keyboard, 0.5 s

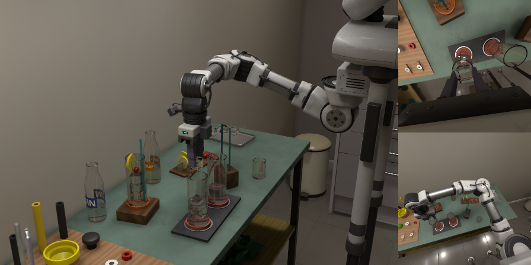R -16 629 1294, 1 100 -1, 47 0 88, 33. Base. Camera 1701, 0 39 92, 100 1 0

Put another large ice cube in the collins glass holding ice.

> d3 f2 s7 x10
